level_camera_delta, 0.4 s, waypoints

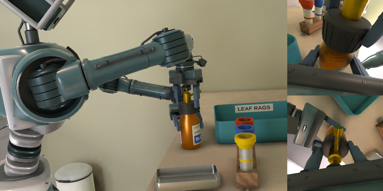R 123 297 1159, 0 100 0, 74 0 -67, 65. L 124 380 1155, 7 35 -93, -100 -1 -8, 72. Base. Camera 1280, -2 21 98, 99 11 0

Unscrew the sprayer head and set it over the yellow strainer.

R500495500500463500490 L500500500500501500490 B500499500
